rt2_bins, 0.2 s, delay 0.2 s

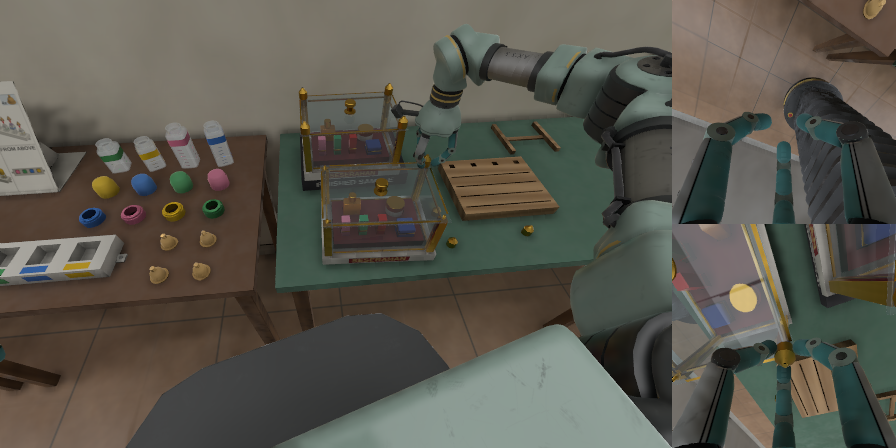R 548 -428 174, 0 0 -100, 43 -90 0, 23, tips 0 -18 147, 17 10 147, -17 10 147. L 299 344 272, 0 0 -100, 67 -74 0, 34, tips 0 25 146, 21 -13 147, -22 -13 147. Base. Camera 93 -26 636, 58 -21 -79, -34 -94 0

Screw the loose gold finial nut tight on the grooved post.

0 128 128 128 128 128 80 246 128 134 124 120 124 124 137 123 124 128 128 128 128 128 128 194 128 128 128 128 128 128 128 128 128 128 128 128
